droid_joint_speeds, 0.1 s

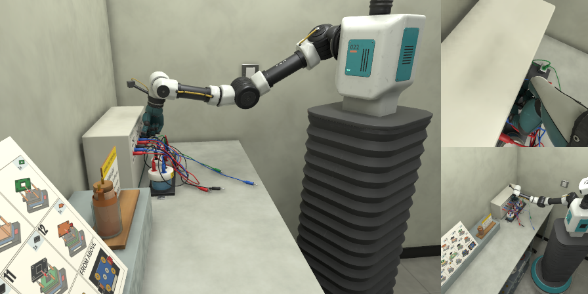R joints 46 29 52 10 -88 110, 572 -534 147, 51 28 -81, -41 -75 -52, 0, tips 16 37 106, 18 56 109, 6 45 63, -10 44 56, -22 42 51. Torso joints 452. Base. Camera 1017 563 512, -56 -76 -33, -80 59 0

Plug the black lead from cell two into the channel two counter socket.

[0.06, -0.01, -0.11, -0.03, 0.05, -0.02, 1.00, 0.000, 0.000, 0.000, 0.000, 0.000, 0.000, 0.000, 0.000, 0.000, 0.000, 0.000, 0.000, 0.000, 0.000, 0.000, 0.000, 0.000, 0.000, 0.00]
